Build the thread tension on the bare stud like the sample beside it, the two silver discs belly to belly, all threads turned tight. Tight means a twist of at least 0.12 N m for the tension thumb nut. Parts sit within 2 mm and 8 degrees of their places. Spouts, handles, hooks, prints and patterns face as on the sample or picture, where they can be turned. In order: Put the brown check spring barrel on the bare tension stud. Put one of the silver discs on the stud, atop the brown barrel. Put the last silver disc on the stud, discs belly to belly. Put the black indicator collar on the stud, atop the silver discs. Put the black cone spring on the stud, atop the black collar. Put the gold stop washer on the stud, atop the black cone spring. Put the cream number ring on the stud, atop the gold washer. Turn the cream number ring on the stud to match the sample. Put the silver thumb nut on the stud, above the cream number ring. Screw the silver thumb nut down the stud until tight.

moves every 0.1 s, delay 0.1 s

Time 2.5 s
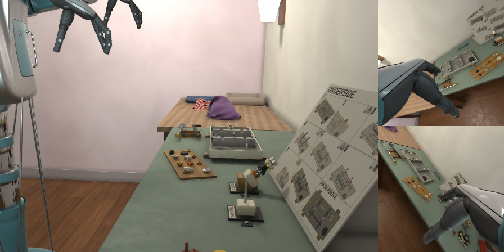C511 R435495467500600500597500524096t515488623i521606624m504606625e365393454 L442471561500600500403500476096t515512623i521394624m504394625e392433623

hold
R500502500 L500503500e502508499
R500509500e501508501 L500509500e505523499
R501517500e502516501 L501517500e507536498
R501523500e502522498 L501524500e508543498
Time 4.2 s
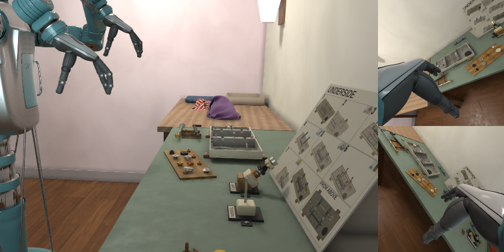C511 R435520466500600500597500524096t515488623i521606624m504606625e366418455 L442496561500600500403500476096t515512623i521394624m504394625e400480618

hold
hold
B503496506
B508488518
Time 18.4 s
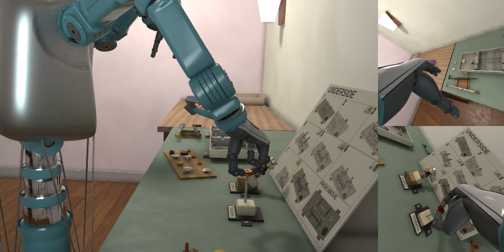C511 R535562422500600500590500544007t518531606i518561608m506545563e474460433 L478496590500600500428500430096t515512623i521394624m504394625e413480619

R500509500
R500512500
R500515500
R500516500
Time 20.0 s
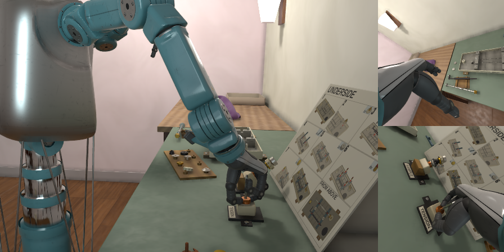C511 R534577422500600500590500544009t518530607i518562608m506545563e479473434 L478496590500600500428500430096t515512623i521394624m504394625e413480619

Rt499494501i499507500m500500502
Rt499493500i499508500m500499506
Rt499493500i499508500
Ri499505500m500500506
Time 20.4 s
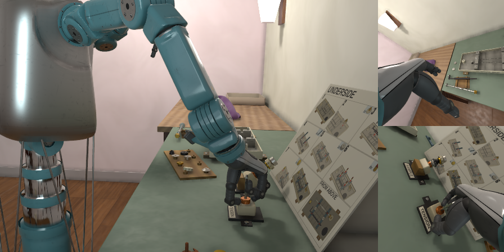C511 R534577422500600500590500544018t517523607i517569607m506544567e479473434 L478496590500600500428500430096t515512623i521394624m504394625e413480619

Rt499500500m500500506
Rm500500505
Rt500503499i500497500m500500502
Rt501505499i501495499m500500497
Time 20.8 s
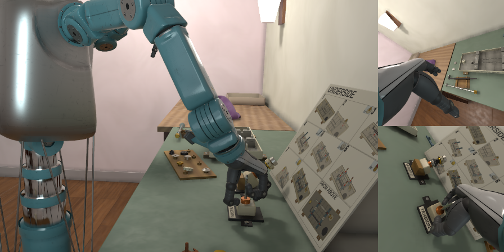C511 R534577422500600500590500544021t516522606i517572607m506544573e479473434 L478496590500600500428500430096t515512623i521394624m504394625e413480619

Rt501505499i501494499
R500499500t500504499
R500491500t500501500i500499500m500500501
R500481500t499497501i499503501m500500503
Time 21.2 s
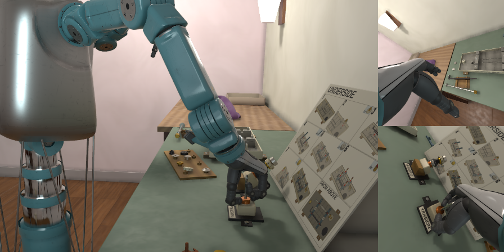C511 R534577422500600500590500544013t517527605i518566606m506544570e479473434 L478496590500600500428500430096t515512623i521394624m504394625e413480619

R500468500t500495501i499505501m500500504
R499458502t500495501i499505501
R496456512
R493461525
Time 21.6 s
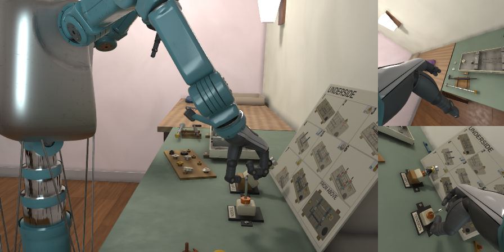C511 R534562423500600500590500544020t517522606i517572607m506543574e475463433 L478496590500600500428500430096t515512623i521394624m504394625e413480619

R489476538
R485490547501501500500
R484498552
R484500553
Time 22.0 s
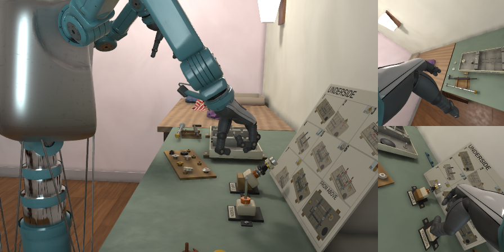C511 R529554440501600500590500543021t517522607i517572607m506544574e467449433 L478496590500600500428500430096t515512623i521394624m504394625e413480619

R483501553500501501500
R484500552
R484500552500501500500e488522486
R484503551500501500500
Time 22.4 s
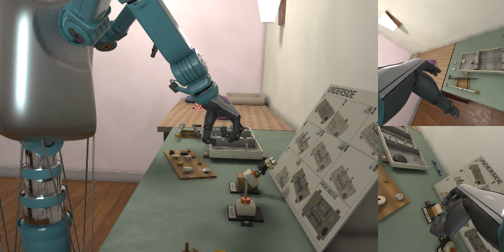C511 R523553463500600500591500542021t517522607i517572607m506544574e460452427 L478496590500600500428500430096t515512623i521394624m504394625e413480619

R484512549
R486522544500501501500
R490532533500501500500
R494538521
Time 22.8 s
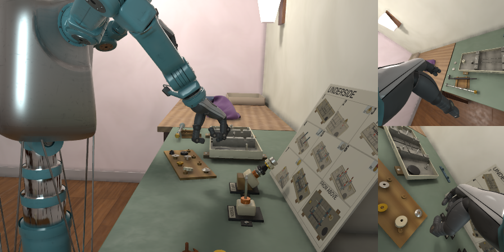C511 R518560483500600500591500541021t517522607i517572607m506544574e461466424 L478496590500600500428500430096t515512623i521394624m504394625e413480619

R497535511
R498528505
R499519502
R500512500
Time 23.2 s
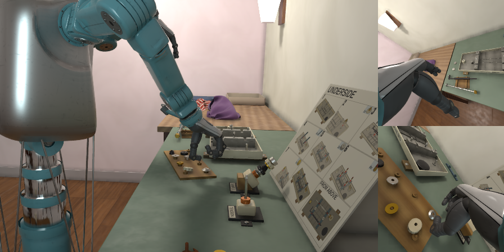C511 R516574487500600500592500540021t517522607i517572607m506544574e470476428 L478496590500600500428500430096t515512623i521394624m504394625e413480619

R500506499
R500503500
hold
R500500500
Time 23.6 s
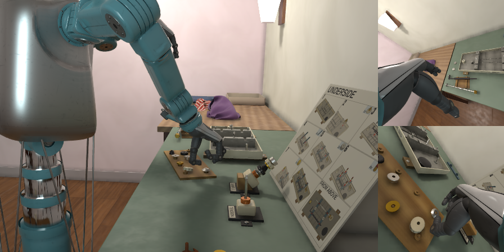C511 R516576487500600500592500540021t517522607i517572607m506544574e472478429 L478496590500600500428500430096t515512623i521394624m504394625e413480619

hold
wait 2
R500505500
R500509500
R500510500
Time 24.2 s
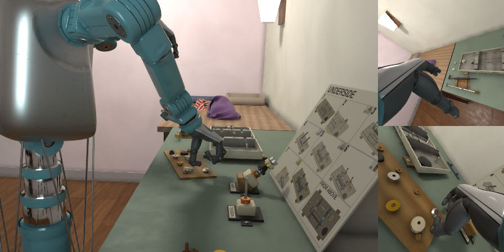C511 R516577487500600500592500540021t517522607i517572607m506544574e472478429 L478496590500600500428500430096t515512623i521394624m504394625e413480619

R500509499e507500505
R500507500e508499506
R500505500e506499504
R500503500e503501503
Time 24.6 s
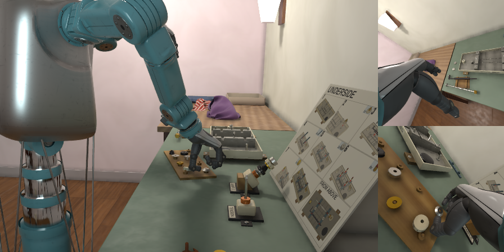C511 R516581487500600500592500540021t517522607i517572607m506544574e475479431 L478496590500600500428500430096t515512623i521394624m504394625e413480619

Re502499502
hold
R500500500
hold
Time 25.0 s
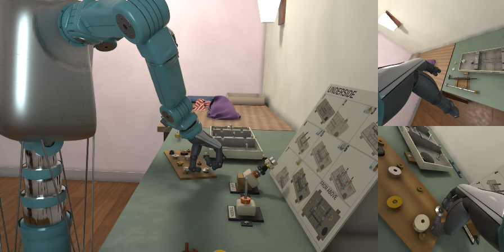C511 R516581487500600500592500540021t517522607i517572607m506544574e477479432 L478496590500600500428500430096t515512623i521394624m504394625e413480619

Rt500505500i500495501
hold
Ri501495500
Ri501494500
Ri501494500
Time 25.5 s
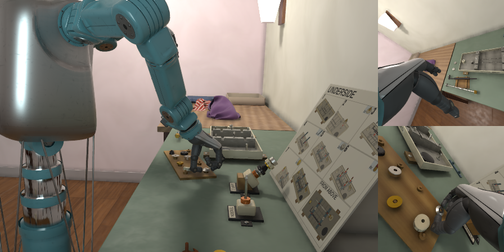C511 R516581487500600500592500540015t517526607i517568608m506544574e477479432 L478496590500600500428500430096t515512623i521394624m504394625e413480619

Rt501502500i501495500
Rt500499499i500499499
Rt500501499i500498498m500500499
Rt500502499i500497498m500500497
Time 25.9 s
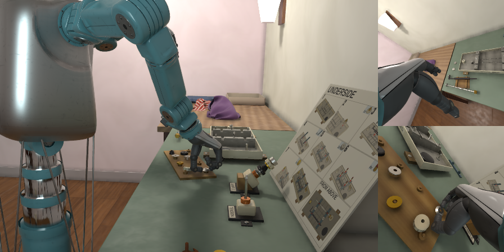C511 R516581487500600500592500540012t517527607i518563608m506544574e477479432 L478496590500600500428500430096t515512623i521394624m504394625e413480619

hold
Rt500503499i500496499m500500497
Rm500500497
Rm500500497
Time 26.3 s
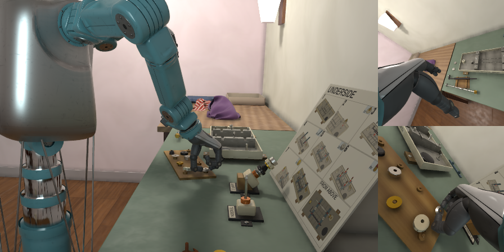C511 R516581487500600500592500540010t517528606i518562607m506544571e477478432 L478496590500600500428500430096t515512623i521394624m504394625e413480619

Ri501496499m500500497
hold
R501500500m500500497
R501499500
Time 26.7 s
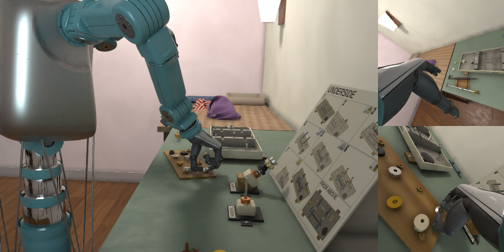C511 R516581487500600500592500540010t517529606i518563608m506544567e476478432 L478496590500600500428500430096t515512623i521394624m504394625e413480619

R500494500
R500486500
R500475499501502500500
R501464497501504500500
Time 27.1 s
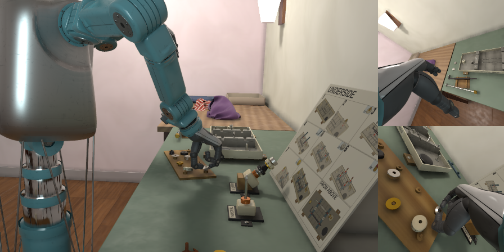C511 R516578487500600500592500540009t517529606i518562608m506544565e475477431 L478496590500600500428500430096t515512623i521394624m504394625e413480619

R502457491500506500500
R505454483500509500500
R509461472500511500500
R512474461500512500500
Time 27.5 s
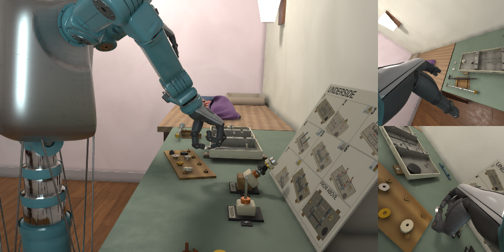C511 R517561483500600500595500532009t517529606i518562608m506544565e465468426 L478496590500600500428500430096t515512623i521394624m504394625e413480619

R514486454500513500500
R515495450500515500500
R516499449500515500500
R516501448500515500500
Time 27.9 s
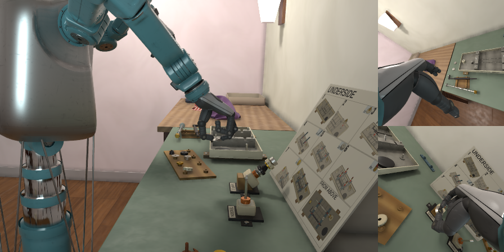C511 R523553465500600500599500513009t517529606i518562608m506544565e456460424 L478496590500600500428500430096t515512623i521394624m504394625e413480619

R515500449499514500500
R515500449499513500500
R515501451500511500500
R514502454500510500500
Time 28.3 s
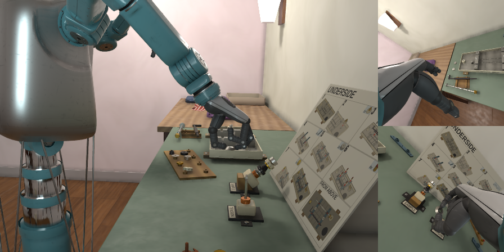C511 R528553443500600500600500492009t517529606i518562608m506544565e454456424 L478496590500600500428500430096t515512623i521394624m504394625e413480619

R511503461499507500500
R508504471499505500500
R506504481
R504504489
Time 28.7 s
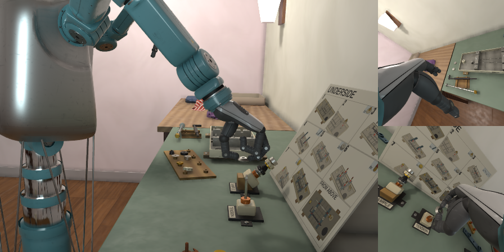C511 R533555426500600500598500481009t517529606i518562608m506544565e459455426 L478496590500600500428500430096t515512623i521394624m504394625e413480619

R502505494
hold
hold
R500500500
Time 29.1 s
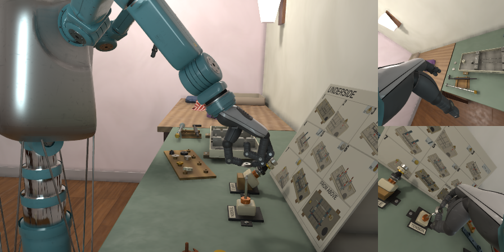C511 R534557423500600500598500481009t517529606i518562608m506544565e460456426 L478496590500600500428500430096t515512623i521394624m504394625e413480619

hold
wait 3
R500504500
R501508500
R501510499
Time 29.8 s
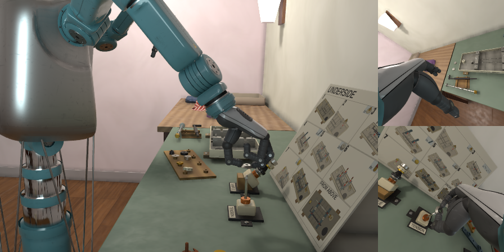C511 R534558423500600500598500481009t517529606i518562608m506544565e460457426 L478496590500600500428500430096t515512623i521394624m504394625e413480619

R500509500
R500507500
R500505500
R500505500
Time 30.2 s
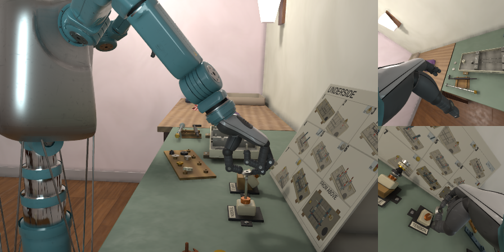C511 R534561422500600500598500481009t517529606i518562608m506544565e461461425 L478496590500600500428500430096t515512623i521394624m504394625e413480619

R500505500
R500506500
R500509500
R500513500
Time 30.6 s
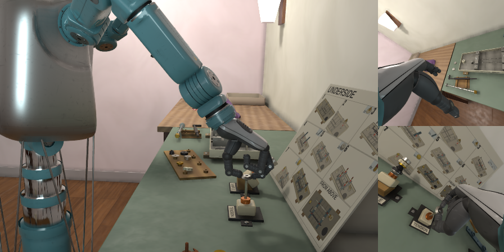C511 R534564422500600500598500480009t517529606i518562608m506544565e461463425 L478496590500600500428500430096t515512623i521394624m504394625e413480619

R500517500
R500518500
R500517500
R500514500
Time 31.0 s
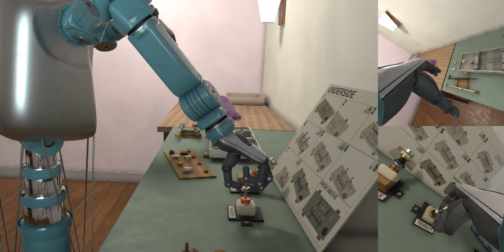C511 R534571422500600500598500480009t517529606i518562608m506544565e461469424 L478496590500600500428500430096t515512623i521394624m504394625e413480619

R500511500
R500508500
R500504500i500497499m500501499
Rt500501500i500499500m500500499
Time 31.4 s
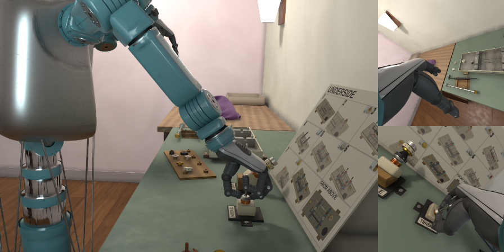C511 R534575422500600500598500480009t517529606i518562608m506544565e462473424 L478496590500600500428500430096t515512623i521394624m504394625e413480619

Rt500499500i500501500m500499500
R500501500t500498500i500502500m500499501
Rt500497500i500503500
Rt500497500i500503500
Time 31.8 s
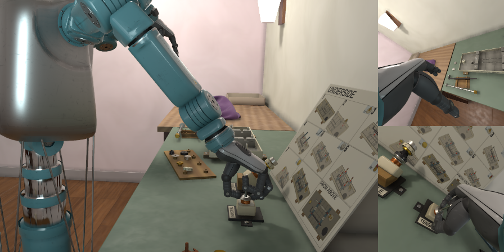C511 R534575422500600500598500480011t517527606i518563608m506543565e462474424 L478496590500600500428500430096t515512623i521394624m504394625e413480619

Rt499494501i499507500m500500501
Rt499495500i499508500m500500505
Rm500500506
Rm500500506
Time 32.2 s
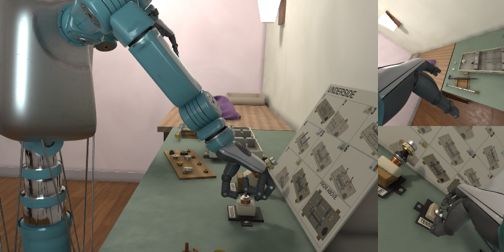C511 R534575422500600500598500480021t516521607i517571608m506543569e462474424 L478496590500600500428500430096t515512623i521394624m504394625e413480619

hold
Rm500501502
Rm500501502
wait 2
R500491500
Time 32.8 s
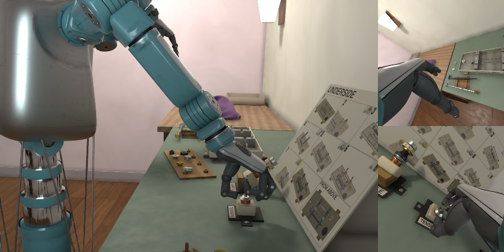C511 R534575422500600500598500480022t516521606i517573608m506544574e462474424 L478496590500600500428500430096t515512623i521394624m504394625e413480619

R500480500
R499466500500501500500
R499457503i500499499
R496460518t501501500
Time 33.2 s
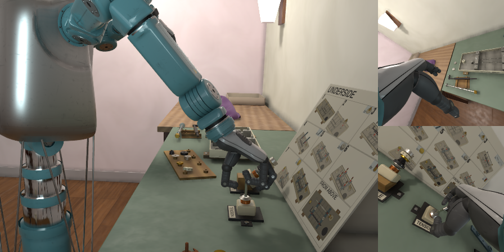C511 R534567422500600500598500480022t516521606i517573608m506544574e461467424 L478496590500600500428500430096t515512623i521394624m504394625e413480619

R492470535500501500500
R489483546501503500500
R488494552501505500500
R488499554500506500500
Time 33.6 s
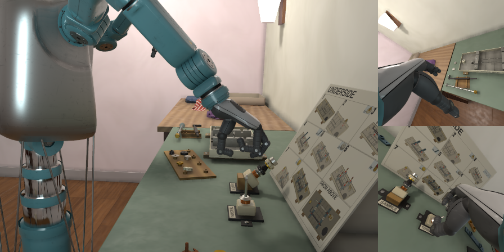C511 R531554435500600500597500478021t517522606i517572607m506544574e455458424 L478496590500600500428500430096t515512623i521394624m504394625e413480619

R488500555500506500500
R488500555500507500500
R487501554500508500500e525519507
R485501553500509500500e530521511
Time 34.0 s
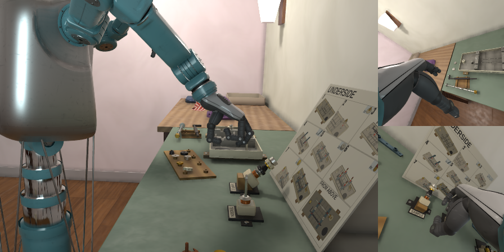C511 R527553458500600500595500468021t517522606i517572607m506544574e459464424 L478496590500600500428500430096t515512623i521394624m504394625e413480619

R484500553500509501500e535520516
R482500552500509501500e539521523
R479501551500509500500
R476500550500509500500
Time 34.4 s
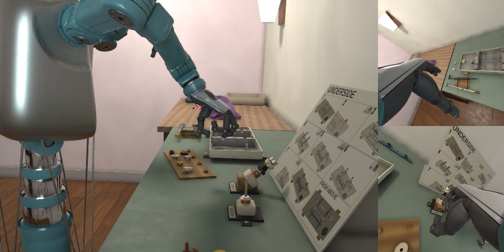C511 R520553481500600501590500456021t517522606i517572607m506544574e474473431 L478496590500600500428500430096t515512623i521394624m504394625e413480619

R473500548500509500500
R469500545499509501500
R465502542499508501500
R463509538500508500500e529524555
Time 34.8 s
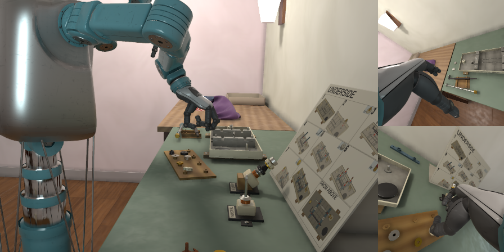C511 R509553502500600500583500445021t517522606i517572607m506544574e492483447 L478496590500600500428500430096t515512623i521394624m504394625e413480619

R463518534500507500500
R470528526500506500500
R478537519500505501500
R488536510500504501500
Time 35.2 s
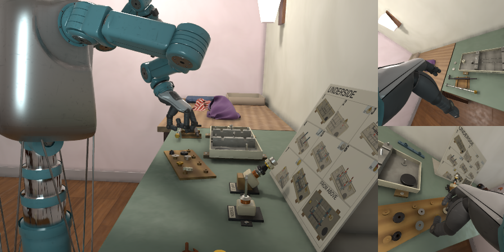C511 R495560517501600500577500437021t517522606i517572607m506544574e502494469 L478496590500600500428500430096t515512623i521394624m504394625e413480619

R495529505
R498519501
R499512501
R500506500
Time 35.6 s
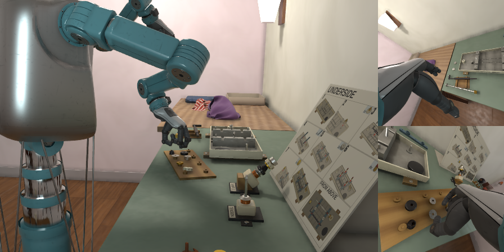C511 R492573520500600500575500434021t517522606i517572607m506544574e501502476 L478496590500600500428500430096t515512623i521394624m504394625e413480619

R501503500
hold
hold
hold
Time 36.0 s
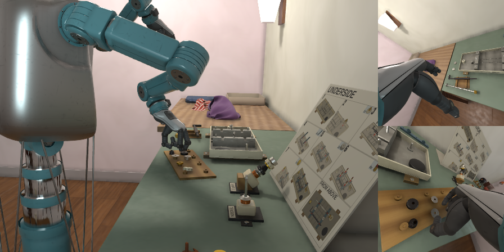C511 R492575520500600500575500434021t517522606i517572607m506544574e501503476 L478496590500600500428500430096t515512623i521394624m504394625e413480619

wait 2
R500505500
R500509500
R500511500e500502504
R501509500
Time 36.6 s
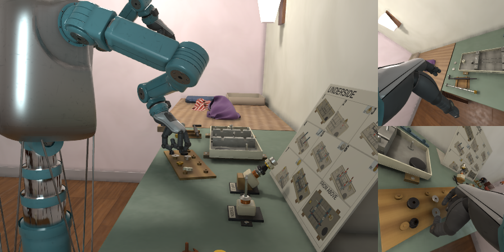C511 R492577520500600500575500434021t517522606i517572607m506544574e501504476 L478496590500600500428500430096t515512623i521394624m504394625e413480619

R501507501
R500505500
hold
R500501500
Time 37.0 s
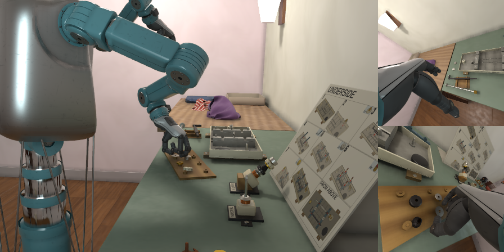C511 R492580520500600500575500434021t517522606i517572607m506544574e501505477 L478496590500600500428500430096t515512623i521394624m504394625e413480619

Rt500502500i500498500
Rt500504500i500496501
Rt500504500i500496501
Rt500503500i500495500
Rt500502500i500495500
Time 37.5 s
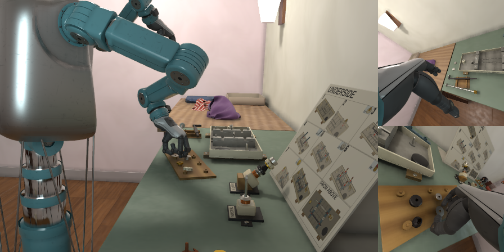C511 R492580520500600500575500434016t517525606i517569608m506544574e501505477 L478496590500600500428500430096t515512623i521394624m504394625e413480619

Rt500502500i500495500
Rt501502500i501495500
Rt501503500i501495500
Rt500500499i500498499m500500499
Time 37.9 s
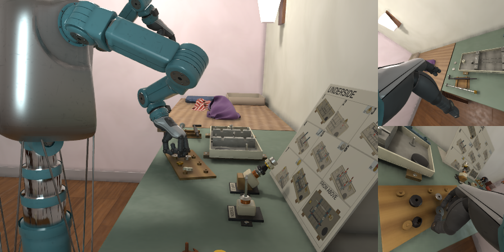C511 R492580520500600500575500434012t517527606i518563608m506544574e501505477 L478496590500600500428500430096t515512623i521394624m504394625e413480619

Rt500502499i501497498m500500497
hold
Rt500504499i501496499m500500497
Rm500500497
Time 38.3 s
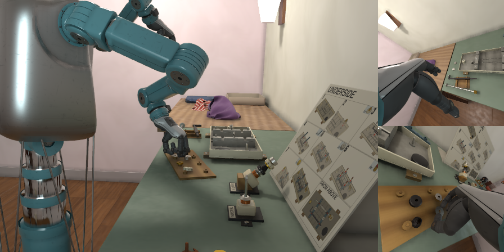C511 R492580520500600500575500434011t518528606i518563608m506544572e501505477 L478496590500600500428500430096t515512623i521394624m504394625e413480619

R500501500m500500497
Ri500495498m500500497
hold
R500500500m500500497
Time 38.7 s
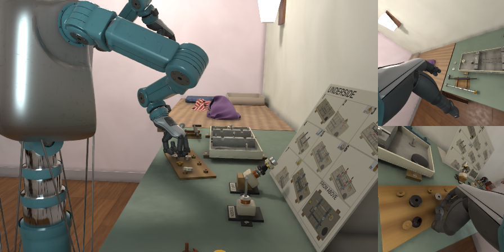C511 R492580520500600500575500434010t518529607i518563608m506544568e501505477 L478496590500600500428500430096t515512623i521394624m504394625e413480619

R500497499
R500490499
R500480500
R502468498
